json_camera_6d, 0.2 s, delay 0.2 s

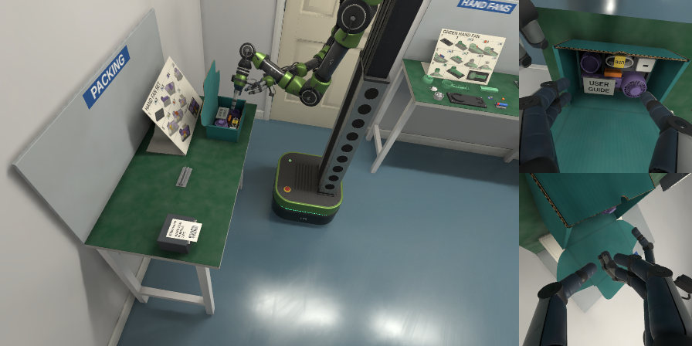R -55 -432 1532, -85 46 -25, 43 37 -82, 24, tips 0 -21 145, 12 20 147, -12 20 147. L -121 -369 1475, -26 55 79, -15 79 -60, 100, tips 0 59 145, 12 -57 147, -12 -58 147. Base. Camera 1083, 8 -63 -78
{"right": {"position": [-0.055, -0.432, 1.532], "rotation": [0.288, 0.810, 0.510, 0.433, 0.365, -0.824], "gripper": 0.024, "thumb": [0.000, -0.021, 0.145], "index": [0.012, 0.020, 0.147], "middle": [-0.012, 0.020, 0.147]}, "left": {"position": [-0.121, -0.369, 1.475], "rotation": [0.953, 0.275, 0.124, -0.149, 0.785, -0.601], "gripper": 0.100, "thumb": [0.000, 0.059, 0.145], "index": [0.012, -0.057, 0.147], "middle": [-0.012, -0.058, 0.147]}, "base": [0.000, 0.000, 0.000]}

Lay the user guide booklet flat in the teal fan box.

{"right": {"position": [-0.054, -0.432, 1.532], "rotation": [0.287, 0.811, 0.510, 0.433, 0.365, -0.824], "gripper": 0.024, "thumb": [0.000, -0.021, 0.145], "index": [0.012, 0.020, 0.147], "middle": [-0.012, 0.020, 0.147]}, "left": {"position": [-0.173, -0.363, 1.511], "rotation": [0.953, 0.275, 0.123, -0.149, 0.785, -0.601], "gripper": 0.100, "thumb": [0.000, 0.059, 0.146], "index": [0.012, -0.058, 0.147], "middle": [-0.012, -0.058, 0.147]}, "base": [0.000, 0.000, 0.000]}
